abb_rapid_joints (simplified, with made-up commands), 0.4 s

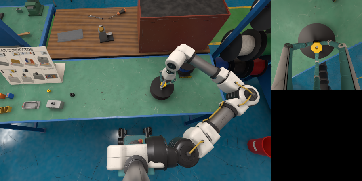R joints 99 60 -88 111 -86 95 26, 460 -221 137, 1 0 -100, -90 -44 -1, 32, tips 0 -22 198, 20 9 198, -20 12 199. Torso joints 306. Base. Camera 96 -11 985, 36 -1 -93, -5 -100 0
MoveAbsJ [99.3,59.5,-87.8,111.4,-85.6,95.0,26.1], v10, fine, tool0;
g_MoveTo 32.3;
Set_thumb [0.0,-22.1,197.6];
Set_index [19.7,9.1,198.3];
Set_middle [-20.5,12.2,198.8];
Set_torso [306.3];
Set_base [0.0,0.0,0.0];

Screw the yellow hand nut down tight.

MoveAbsJ [101.6,59.2,-90.4,111.6,-84.8,94.4,85.1], v30, fine, tool0;
g_MoveTo 28.4;
Set_thumb [0.0,9.1,185.7];
Set_index [-26.3,-4.9,177.3];
Set_middle [20.5,-16.8,175.8];
Set_base [0.0,0.1,0.0];
